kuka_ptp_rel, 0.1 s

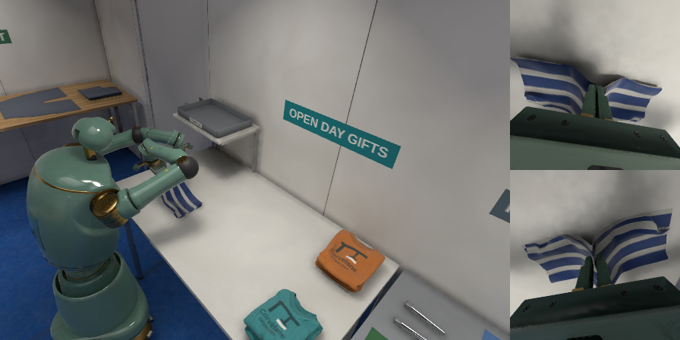R joints 130 16 -95 120 -112 99 -107, 424 -14 98, 18 0 -98, -1 100 0, 8. L joints 108 9 -76 88 135 -130 -53, 529 -8 94, 1 0 -100, 2 -100 0, 2. Torso joints 155. Base. Camera -31 -1174 997, 56 60 -56, 76 -65 5

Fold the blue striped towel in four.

R: PTP_REL {A1 1.60, A2 1.16, A3 1.05, A4 -0.18, A5 1.59, A6 1.16, A7 -1.49}
R: GRIP(7.5)
L: PTP_REL {A1 1.90, A2 -1.24, A3 0.04, A4 -1.79, A5 1.93, A6 -0.65, A7 -0.30}
L: GRIP(5.6)
